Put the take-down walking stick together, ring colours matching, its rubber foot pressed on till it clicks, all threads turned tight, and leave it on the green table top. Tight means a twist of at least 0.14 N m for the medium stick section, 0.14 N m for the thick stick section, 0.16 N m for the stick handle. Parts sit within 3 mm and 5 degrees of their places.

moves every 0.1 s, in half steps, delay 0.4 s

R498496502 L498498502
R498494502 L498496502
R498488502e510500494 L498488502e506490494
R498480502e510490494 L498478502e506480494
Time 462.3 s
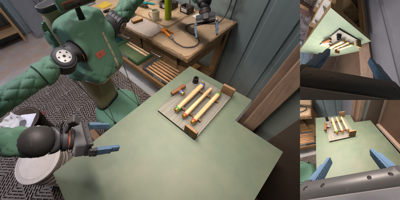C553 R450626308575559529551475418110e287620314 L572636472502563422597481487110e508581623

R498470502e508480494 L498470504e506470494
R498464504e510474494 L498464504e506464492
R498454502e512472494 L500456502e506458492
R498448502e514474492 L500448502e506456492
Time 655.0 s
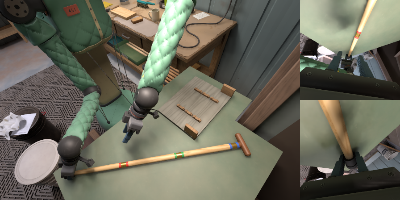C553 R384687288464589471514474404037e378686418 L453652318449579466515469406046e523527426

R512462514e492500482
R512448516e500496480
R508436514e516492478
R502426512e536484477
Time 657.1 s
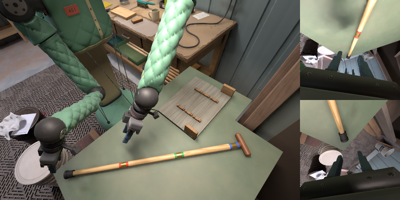C553 R382657291464589471514474404044e389681409 L453652318449579466515469406046e523527426

done
